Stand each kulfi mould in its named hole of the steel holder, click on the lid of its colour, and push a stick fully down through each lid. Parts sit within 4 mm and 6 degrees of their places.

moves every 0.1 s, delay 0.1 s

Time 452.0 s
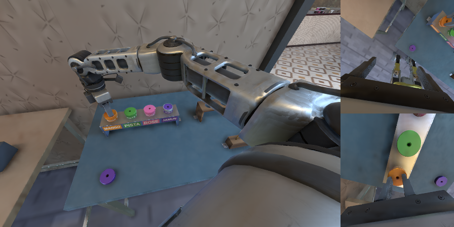C546 R432592346500600500566500425026e502528331 L415535271500600500581500558110e386494207 E465546

hold
R500508500
R500513500
R500518500
R500522500
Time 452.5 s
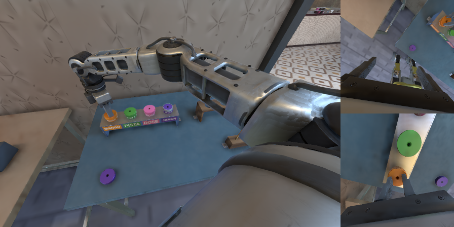C546 R432592347500600500566501425026e502528331 L415535272500600500581500558110e386494207 E465546

R501523500
hold
hold
hold
R500524500
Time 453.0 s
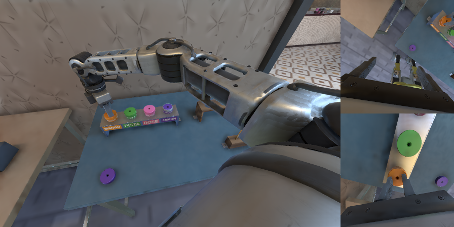C546 R432592347499600500566501425026e501529331 L415535272500600500581500558110e385494208 E465546

R500525500
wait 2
R500516500
R500508500
R500500500
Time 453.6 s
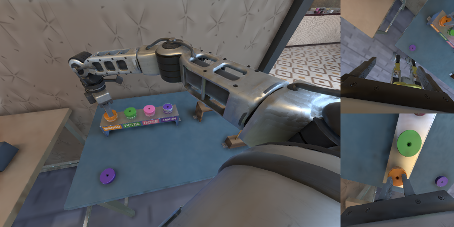C546 R432592347500600500566500425026e501529331 L415535272500600500581500558110e386494207 E465546

R500495500
R500493500
hold
hold
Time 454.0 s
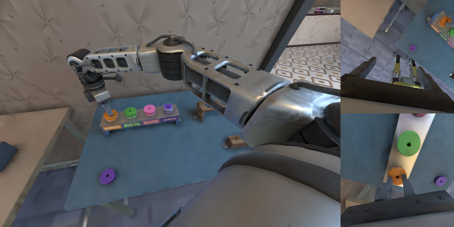C546 R432590346500600500566500425026e502527331 L415535271500600500581500558110e386493207 E465546

hold
R500494498
R501489494
R503489484e507489504
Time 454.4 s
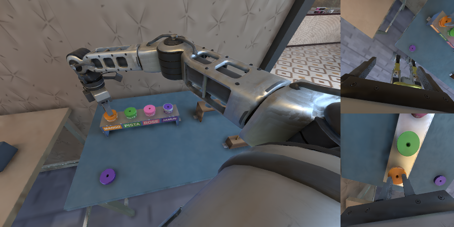C546 R432589346500600500566500425026e503527331 L415535271500600500581500558110e386493207 E465546

R504494472500500500540e508488504
R506504459500500500540e509495505
R507514451500500500538e507503504
R507520448e502503501
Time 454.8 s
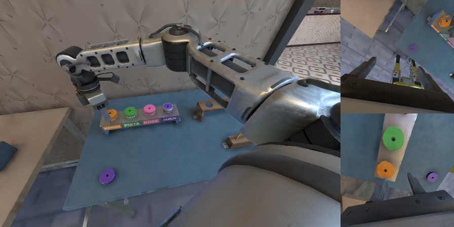C546 R434587334500600500566500425066e506523333 L415535271500600500582500558110e386494207 E465546

R508524447e496506498
R508524447e492509496
R508526448
R507526453
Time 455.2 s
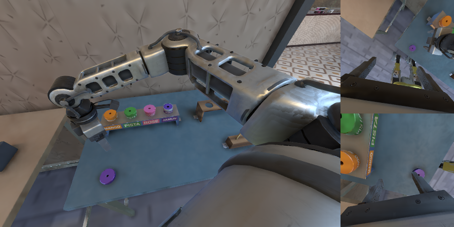C546 R438597311500600501567501425077e505525332 L415535271500600500581500558110e386494207 E465546

R506526459
R504523469
R503519479
R502515489
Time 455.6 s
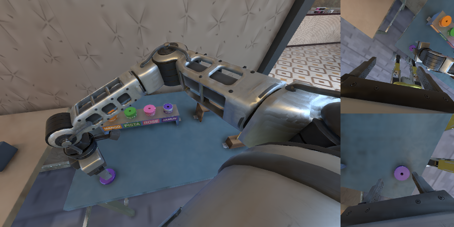C546 R441608293500600500566500425077e500531329 L415535271500600500581500558110e386493207 E465546

R501511496
R500506500
hold
hold
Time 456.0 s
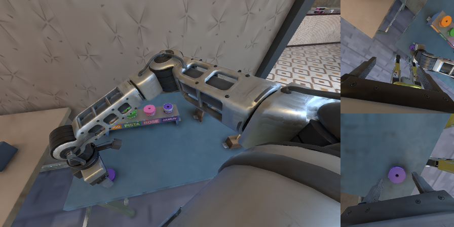C546 R441613290500600500567500425077e498534328 L415535271500600500581500558110e386493207 E465546

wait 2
R499504500
R499509500
R500512500
R500513500
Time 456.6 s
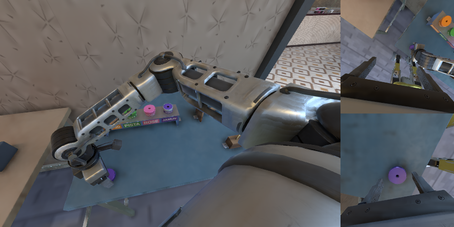C546 R441615290500600500567500425077e498536327 L415535271500600500581500558110e386493207 E465546

R500512500
R500508500500500500460
R500503500500500500460
R500501500500500500460
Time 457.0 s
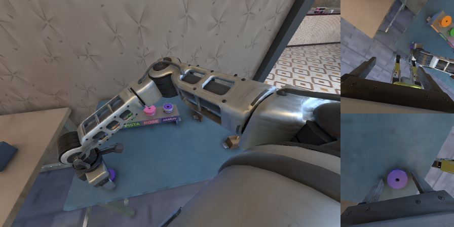C546 R441619290500600500566500425073e498538326 L415535271500600500581500558110e386493207 E465546

R500500501500500500490
R500499501500500500490
R501493501500501500490
R503486503
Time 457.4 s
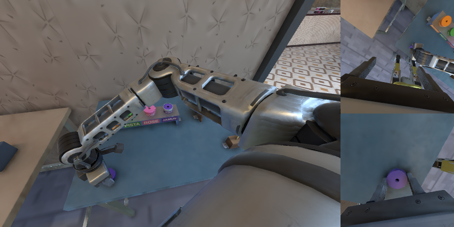C546 R441619291500600500567500425052e498538327 L415535271500600500581500558110e386494207 E465546

R510480512
R519476524
R527474534
R532474540
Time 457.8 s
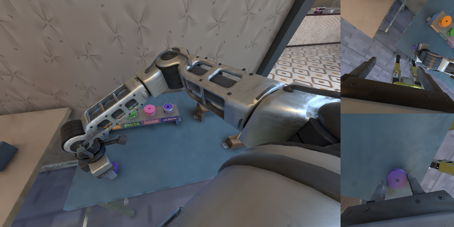C546 R445611296499600500566501425052e504532332 L415535271500600500581500558110e386494207 E465546

R535476543
R536478544
R536478544e548483511
R536478544
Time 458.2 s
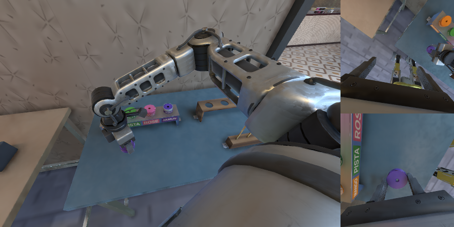C546 R460600315499600500566501425052e525525341 L415535271500600500581500558110e386494207 E465546

R536478544
R536478544
R536479544
R535480544
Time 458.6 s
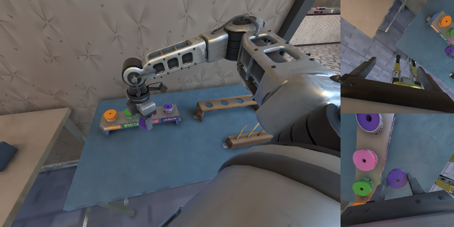C546 R476590334500600500566500425052e546519342 L415535271500600500581500558110e386494207 E465546

R534484543e532495494
R532490540e526497494
R525500531e517501496
R518509521
